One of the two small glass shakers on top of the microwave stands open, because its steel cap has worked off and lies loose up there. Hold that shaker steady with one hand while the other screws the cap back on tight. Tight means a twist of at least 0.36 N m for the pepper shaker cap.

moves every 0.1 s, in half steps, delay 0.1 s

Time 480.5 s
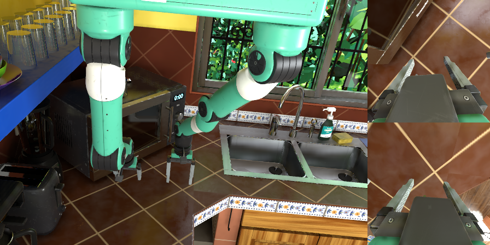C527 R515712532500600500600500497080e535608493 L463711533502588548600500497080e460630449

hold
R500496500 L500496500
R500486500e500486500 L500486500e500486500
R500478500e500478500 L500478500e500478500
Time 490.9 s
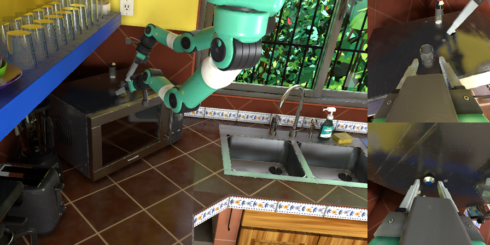C527 R446643633456590496508500400048e518583596 L448643594447554566578500562056e512605500

R500512500 L487504516
R500510500 L490504510
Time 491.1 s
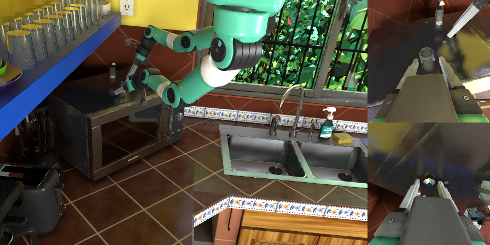C527 R446645633456590496508500400048e518582596 L447643596447554566578500563056e510602502

hold
hold
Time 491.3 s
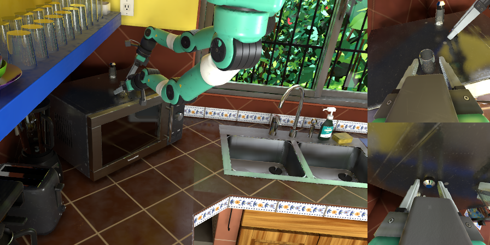C527 R446646633456590496508500400048e518582596 L446644596447554566578500562056e509600504

hold
R500500500502502501460 L500500500500500500460
R500500500502502501460 L500500500500500500460
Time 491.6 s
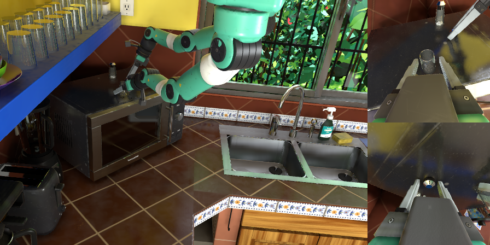C527 R446646633456590496508500400048e518582596 L446644597447554566578500563056e509599504

R500500500500500500460 L500500500500500500460
R500500500500500500460 L500500500500500500460
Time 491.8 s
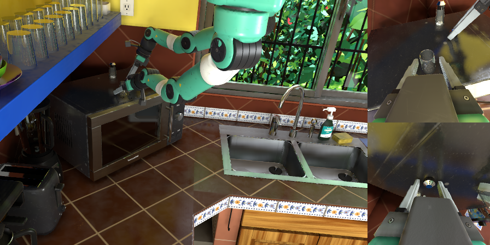C527 R446646633456590497507500400047e518583595 L446644596447554566578500563055e509599504

R500500500500500500468 L500500500500500500460
L500500500
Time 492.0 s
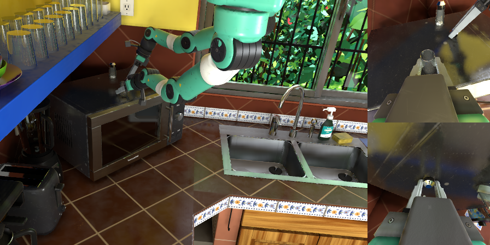C527 R446646634456590497507500400031e518583596 L446644597447554566578500563034e509599504

hold
hold
